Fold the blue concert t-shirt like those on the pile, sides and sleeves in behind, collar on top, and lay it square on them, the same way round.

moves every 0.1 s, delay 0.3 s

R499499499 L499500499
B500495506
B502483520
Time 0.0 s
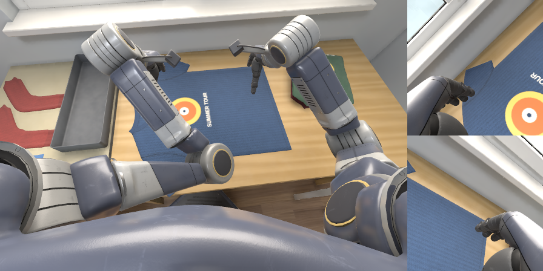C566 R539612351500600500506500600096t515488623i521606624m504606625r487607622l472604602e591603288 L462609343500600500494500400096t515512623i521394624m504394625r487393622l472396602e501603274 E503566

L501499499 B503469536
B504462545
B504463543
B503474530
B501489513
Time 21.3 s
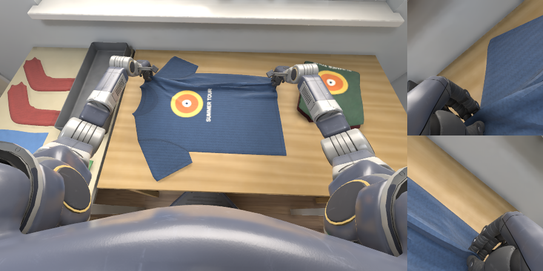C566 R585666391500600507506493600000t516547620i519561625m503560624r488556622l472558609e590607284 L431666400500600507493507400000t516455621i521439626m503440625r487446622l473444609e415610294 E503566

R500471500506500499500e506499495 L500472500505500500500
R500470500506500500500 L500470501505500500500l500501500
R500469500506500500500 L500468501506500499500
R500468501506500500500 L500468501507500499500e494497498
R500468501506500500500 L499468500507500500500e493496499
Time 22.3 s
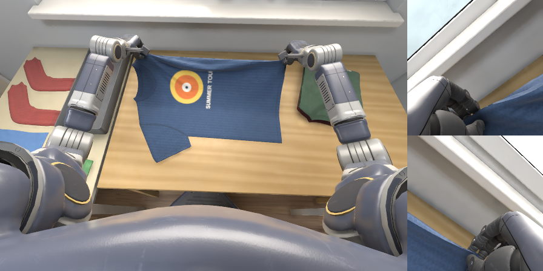C566 R585633393502596529506471595000t517548620i520562626m503558624r488555622l472557609e597606277 L432633403502596529494529405000t517453621i521438626m503441625r487447622l472445609e409610289 E503566

R500465503508500500500 L500465503508500499500
R500465503508500500500i500476490 L500465503508500499500m501511495
R500465504508500499500 L501465503508500500500e495492505
R500465504508500499500 L501465504508500500500t501474485
R500466504508500500500t502525485 L500466504508500499500
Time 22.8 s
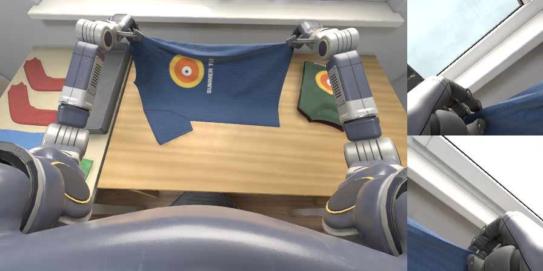C566 R585614395502591542506458591000t517548620i520562626m503557624r488554622l472556609e600604277 L432614405503591542494542410000t519453621i525438626m503443624r487447622l472445609e407608290 E503566

R500466504508500500500 L500466504507500499500r500501500
R500466505508500500500e504489507 L501466504507500500500
R500466505507500499500 L500466505508500500500l500501500
R501467505507500499500 L500467506508500499500
R500468506508500500500 L500468506508500499500
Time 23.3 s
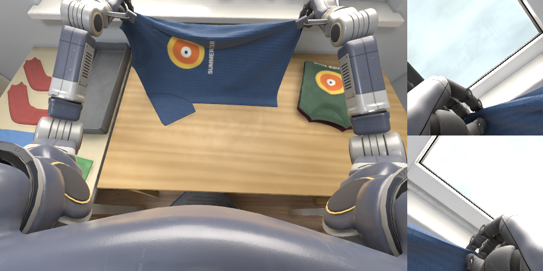C566 R585593399503583556505444582000t518548620i522562626m504555624r488554622l472556609e602599280 L432593409503583556495556417000t520452621i525438626m503445624r487447622l472445609e405603294 E503566

R500469506508500500500t502525485 L500469506508500500500
R500469506508500500500 L500469506508500500500e498488508
R501470506507500499500 L501470505507500499500
R501471506507500499500 L501471505507500499500
R500472506507500500500 L500472506507500500500
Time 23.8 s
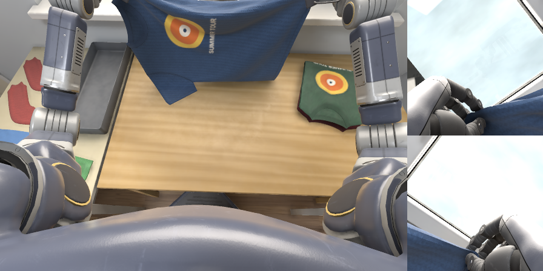C566 R585577403504575566505434575000t518548620i523562626m504555624r488554622l472556609e602595283 L432577413504575566495566425000t520452621i526438626m503445624r487447622l472446609e405599297 E503566

R500473506507500500500e500489508 L500473507507500500500
R501474506507500500500 L500473506507500499500
R501474506507500500500 L501475506507500499500
R500476506506500499500 L501476506506500500500
R500477505506500499500 L500477506506500500500
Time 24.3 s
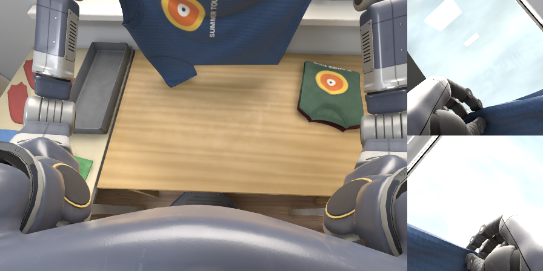C566 R586560408504565576504424565000t518549620i523562626m504555624r488554622l472556609e602589288 L433560418505565576496576435000t520452620i526438626m503445624r487447622l472446609e405592302 E503566

R501479505506500500500 L500478505506500500500
R500480505506500500500 L500481505505500500500
R500482505505500500500 L500481505505500499500
R500482505504500500500m501494497 L500482505505500499500
R500483504504500500500 L500484504505500500500
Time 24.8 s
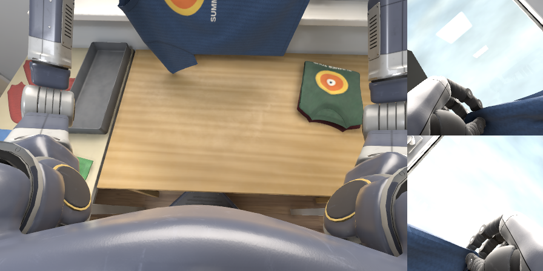C566 R586548412505556583503417556000t519549620i523562626m504555624r488554622l472556609e600585292 L433548422505557582496582444000t520451620i526437626m503445624r487447622l472446609e407588306 E503566

R500486504504501500500 L500486504504500500500
R501490502503501500500 L500489502503500500500t500475485
R500494500502500499500
hold
hold
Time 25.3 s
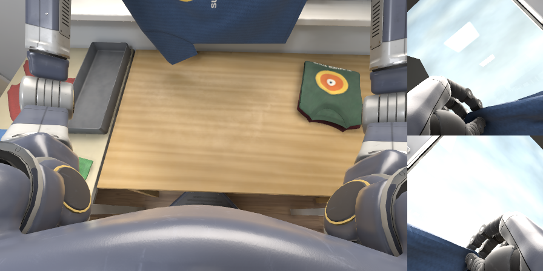C566 R586541415505551586504414551000t519549620i523562626m504555624r488554622l472556609e599582295 L433541425506551586496586450000t520451620i526437626m503445624r487447622l472446609e408585308 E503566

hold
hold
hold
hold
hold
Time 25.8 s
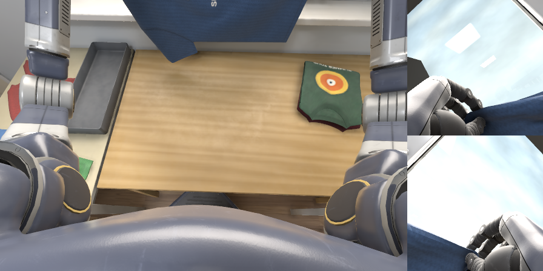C566 R586540416506550586503413550000t519549620i523562626m504555624r488554622l472556609e599582295 L433540425505550586496587450000t520451620i526437626m503445624r487447622l472446609e409584308 E503566

hold
hold
hold
hold
hold
hold
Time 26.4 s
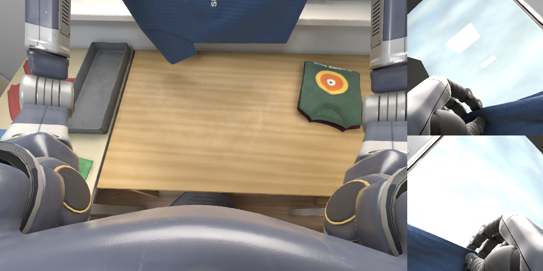C566 R586540416506550586503413550000t519549620i523562626m504555624r488554622l472556609e599582295 L433540425506550586496587450000t520451620i526437626m503445624r487447622l472446609e409584308 E503566

hold
hold
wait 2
Le506503502
Le515508505
Le523512507
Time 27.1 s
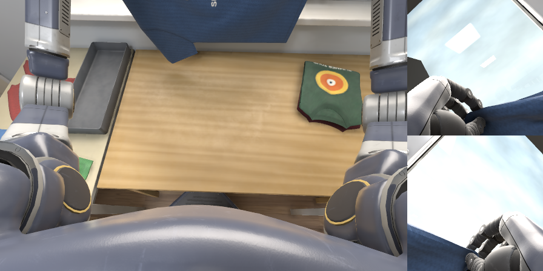C566 R586540416506550586503413550000t519549620i523562626m504555624r488554622l472556609e599582295 L433540425506550586496587450000t520451620i526437626m503445624r487447622l472446609e409584308 E503566

Le525512507
Le525510507
Le526508507
Le527506507
Le527504506
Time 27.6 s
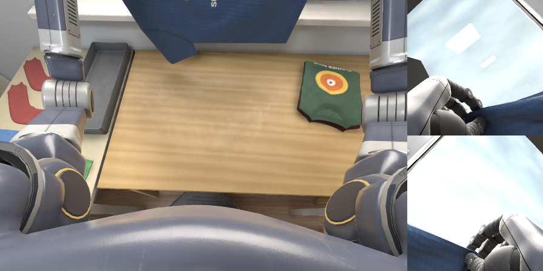C566 R586540416506550586503413550000t519549620i523562626m504555624r488554622l472556609e599582295 L433540425506550586496587450000t520451620i526437626m503445624r487447622l472446609e417589310 E503566

Le527502506
Le528501506
L500499498e528499506
Le527497505
R499503497 L499503496500499500500e521500502
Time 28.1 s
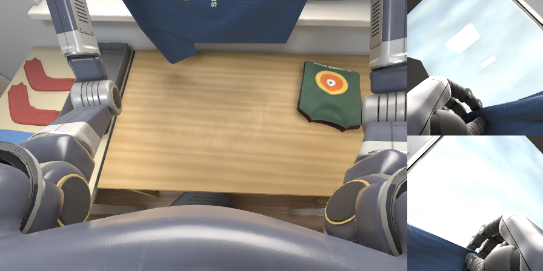C566 R586540416506550586503413550000t519549620i523562626m504555624r488554622l472556609e599582295 L433540425506550587496587450000t520451620i526437626m503445624r487447622l472446609e434593314 E503566

R499511494499500500500 L499511494499499500500e511507497
R499517491498500501500 L499518491498500500500e503512494
R499520489498500501500 L498519489498500500500
R499520486498500500500 L498520487498500500500
R499520484498500500500e504514487 L499520485498500500500
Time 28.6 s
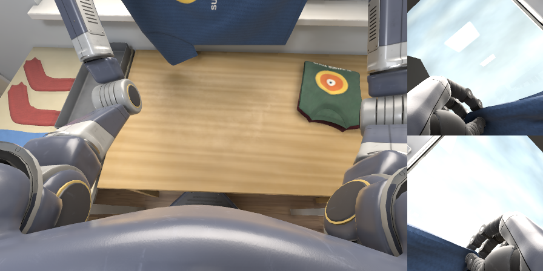C566 R586545414505551586503414551000t519549620i523562626m504555624r488554622l472556609e599585293 L433545423505551586496586449000t520451620i526437626m503445624r487447622l472446609e443596313 E503566

R498520481498500500500e505514486 L499520481498500500500
R499520478497500500500e503517484 L498520478497500500500
R498519475497499500500 L498519475497500500500
R498519472497499500500 L497519472497500500500
R498520470497500500500 L498520470497500500500
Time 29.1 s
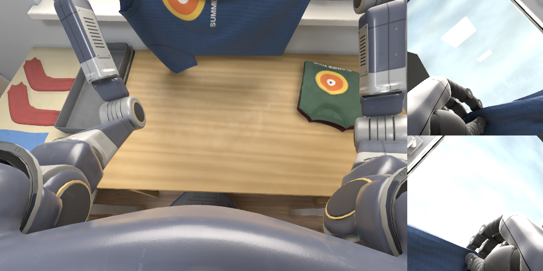C566 R586556406505554584504416554000t519549620i523562626m504555624r488554622l472556609e600593287 L433556416505554584496584446000t520451620i526437626m503445624r487448622l472446609e443604308 E503566

R498520470497500500500 L498520469497500500500
R497521469496500500500 L498521469497500500500
R497522468496500500500 L497522469496500500500
R498522468496500500500e498517473 L497522468496501500500
R498522467496500501500 L497522467496501500500
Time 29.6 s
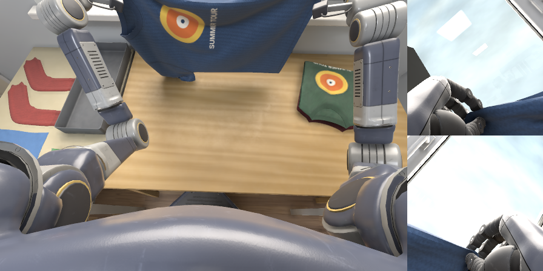C566 R585567391505559581504419559000t519549620i523562626m504555624r488554622l472556609e600604275 L432567400504559581496581441000t520451620i526437626m503445624r487448622l472446609e444615298 E503566

R498522466495500501500 L497523466495500500500
R498523466495499500500 L498523465495500500500
R498524465495499500500 L498524465495500500500
R498524465495500500500 L497525465496500501500
R498525465495500500500e480517467 L497525465496500501500
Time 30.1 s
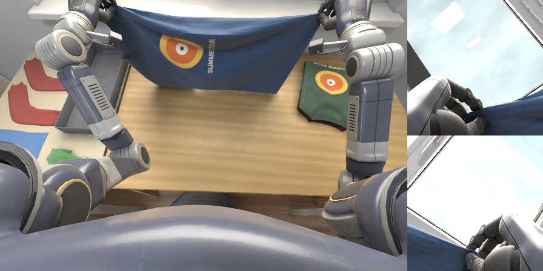C566 R584580373505565576504424565000t519549620i523562626m504555624r488554622l472556609e597615260 L430580383505565576496576435000t520451620i526437626m503445624r487448622l472446609e444625283 E503566

R498526465495500500500e475516465 L497526465495500500500
R498527465495500500500e466516466 L497526466495500500500
R498527466495500500500e450519473 L497526467495501500500
R498525469496500501500e436520485 L498524469496501500500
R498521475496500501500e426515502 L498521475497500500500
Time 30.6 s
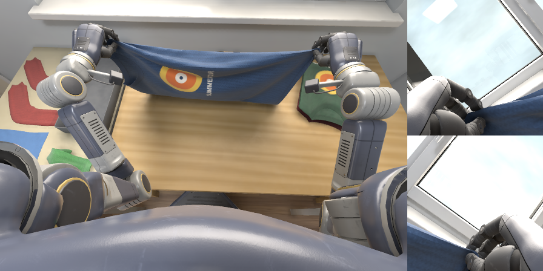C566 R583595354505571570504430571000t519549620i523562626m504555624r488554622l472556609e586625242 L429595364504571570495570429000t520451620i526437626m503445624r487448622l472446609e445632264 E503566

R498517479e419507519 L498517480497500500500
R498516480497499500500e423498526 L498517480497500500500
R497525474495499500500e428490520 L498521475496500500500
R500526469496500500500e443486510 L498525469496500500500
R498530466495499500500e460487496 L499528467496500500500
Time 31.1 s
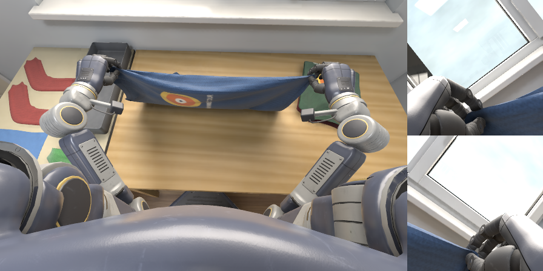C566 R581608339503576565505434575000t519549620i523562626m504555624r488554622l472556609e540633241 L428608348504576565495565424000t520451620i526437626m503445624r487448622l472446609e449633241 E503566

R499530466494500500500e469488492 L499529468495500501500
R499530469494500500500e475488492 L498529470495500501500
R499530471494500500500e480489492 L498530471495500500500m501508497
R500530471494500500500 L498530471495500500500e504480464
R500530471494500501500 L498529472495500500500e501480467
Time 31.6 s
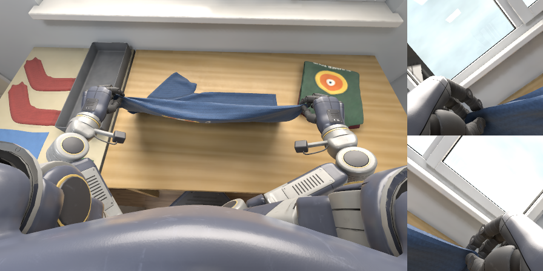C566 R580621324504580560505440580000t519549620i523562626m504555624r488554622l472556609e519627243 L427622333503581559495559420000t520451620i526438626m503445624r487448622l472446609e454629223 E503566

R499529473495500501500 L499528473495500500500t501474485i494525490r500501500e504481473
R499528474495500500500 L499529474494500500500e506482478
R499528475495500500500 L499528475494501500500e505483482
R499527476494500500500 L499527476495501501500t502474484i497527489m502508496l500501500e500483481
R499526477494500501500 L498526477495500501500e499484482
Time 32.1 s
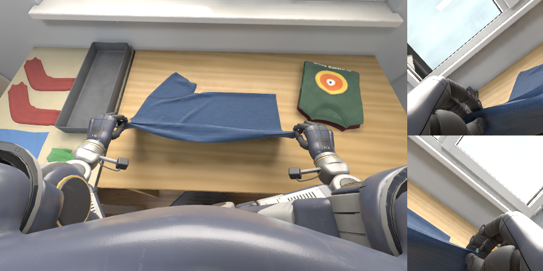C566 R580638309503585552505448585000t519549620i523562626m504555624r488554622l472556609e508621242 L426638318503586551495552414000t519451621i524437626m503447624r487448622l472446609e457618204 E503566

R500526478495500501500 L498525477495500500500
R500525479495500500500 L499524479495500500500
R499523481495500500500 L500524481496500500500e499490490
R499522482496500500500 L500523482496500500500e497491491
R499522483496500500500 L499521482496500500500e500493494
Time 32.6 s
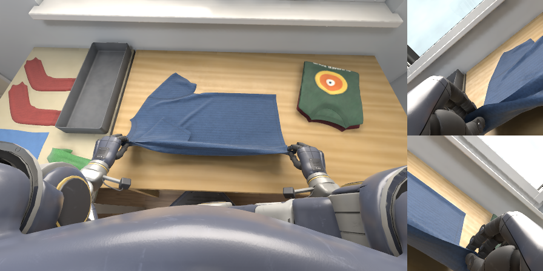C566 R579653296503590544506456590000t519549620i523562626m504555624r488554622l472556609e505618243 L425653305503590543494543410000t519451620i516436626m504447624r487448622l472447609e458609195 E503566

R500521484496500501500 L499520484497500500500e502495497
R500519485497500501500 L499520486497500500500
R500518487497500500500 L500518487497500501500
R500516489 L500516488497500501500e498497496
R500510493498500500500 L500510493e495497496
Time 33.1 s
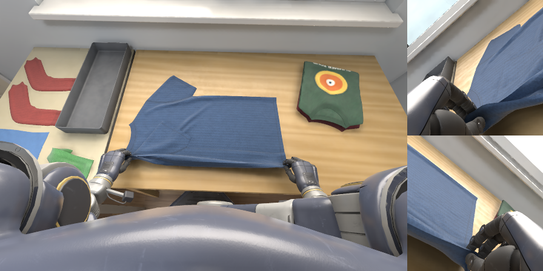C566 R578666286502593537506463593000t519549620i523562626m504555624r488554622l472556609e505618244 L424666296503593537494537407000t519451620i516436626m504447624r487448622l472447609e458605191 E503566

L499503498e497499498
Le499500500
hold
hold
hold
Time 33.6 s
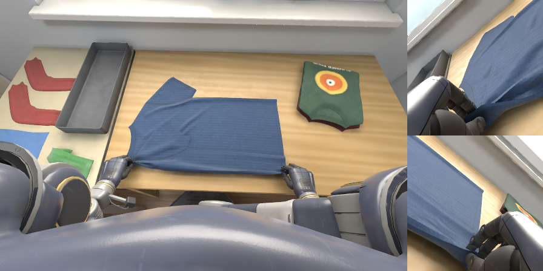C566 R578671282502594534506466594000t519549620i523562626m504555624r488554622l472556609e505618244 L424671292502594534493534406000t520450620i516436626m504447624r487448622l472447609e457604190 E503566

hold
R501500501 L500500501
hold
R500500500
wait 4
R500500499t501523487i497477491m500495497 Lt501475485i504525490m500507496
R500499498t500519490i497479492m500496498 L500499498t499485492i503523492m500503498r500498500l500498500
R500499497t500512494i498483494m500498499r500501500l500501500 L500498497t496502500i502512496m500498500r500495500l500494500
R501498497t499496501i500492498m501503501r499505500l500505500 L500498497t492515503i499505498m500492502r500492500l499492500
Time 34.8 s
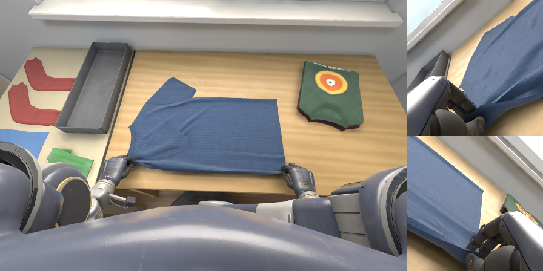C566 R578671282502594534506466594000t519549620i523562626m504555624r488554622l472556609e505619244 L424671292502594534493534406000t520450620i516436626m504447624r487448622l472447609e457604191 E503566

R500498497t498485504i501498499m501506502r500508500l500507500 L500498497t493519504i502502498m500488502r500492500l500492500
R500498497t497483504i500499499m501506502r500507500l500507500 L500498497t493517504i501502499m500490502
R500498497t497480503i500505499m500509501r500508500l500508500 L500498496t496514502i500495500m500490501r500493500l501493500
R500498497t499491501i500504500m500504500r500503500l500504500 L501498496t500505500m500496500
R500498496t500493500i500507500m500507500r500507500l500507500 L501498497t501504499i500493500m500495500r500493500l500493500
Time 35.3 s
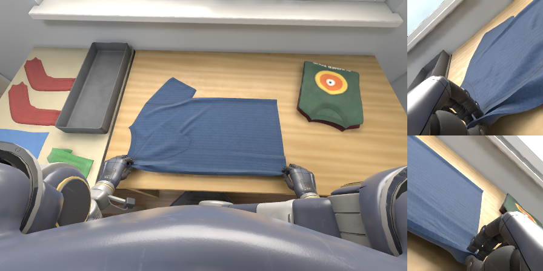C566 R578670281502594534506466594001t517543622i521561626m504558624r487558622l472560609e505618244 L424671291502594534494534406007t517462623i521440625m504442625r487441622l472439609e458603190 E503566

R500498496t501499500i500504501m500503500r500504500l500504500 L500498497t502500499i500497500m500499500r500497500l500497500
R500498497t501495500i500507500m500506500r500507500l500507500 L500497497t501505500i500494500m500495500r500494500l500494500
R500498497t500497500i500503500m500503500r500503500l500503500 L500497497t500503500i500496500m500497500r500496500l500496500
R500498497t500494500i500506500m500506500r500506500l500506500 L500498497t500506500i500494500m500494500r500494500l500494500
R500498497t500497500i500502500m500503500r500503500l500503500 L500499497t500503500m500497500
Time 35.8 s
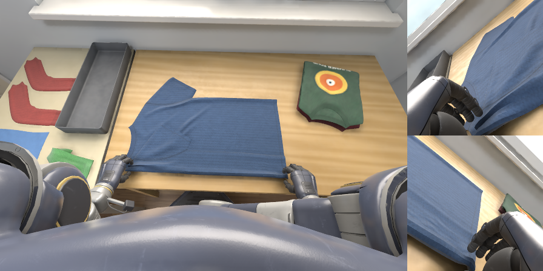C566 R578669279502594534506466594026t515526625i521567625m504568625r488568622l472570609e505618244 L424670289502594534494534406027t515474624i521433625m504432625r487432622l472430609e459602189 E503566

Rt500495500i500505500m500505500r500505500l500505500 L500499498t500505500i500495500m500495500r500495500l500495500
R500498498t500497500i500503500m500502500 L500497498
R500492499t500496500i500504500m500503500r500503500l500503500e500500503 L500492499t500503500m500497500l500497500
R500485500499500500500t500497500i500503500m500503500r500503500l500503500e499499503 L500486500499500500500t500503500i500498500m500498500r500498500l500498500
R500481501498500500500e498498501 L500481501498500500500
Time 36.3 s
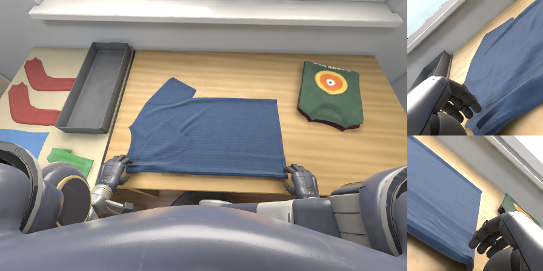C566 R578668278502594534506466594040t515520625i521574625m504575625r488575622l472577609e505618244 L424668288502594534494534406041t515481624i521425625m504425625r487424622l472422609e460600188 E503566

R500478502497500500500t500498500i500502500m500502500r500502500l500502500 L500478502497500500500t500503500i500498500m500498500r500498500l500498500
R500477504497500500500t500498500 L501476504497500500500r500498500e498496497
R501477506497500501500t500497500i500502500m500502500r500502500l500502500 L501476506497500500500t500502500i500497500m500498500r500497500l500498500e505503503
R501477509497500501500 L501477509497500500500i500498500m500498500l500498500e503507505
R501478511497500500500t500498500i500502500m500503500r500503500l501503500 L501478511497500500500t500502500i500497500m500498500r500498500l500498500
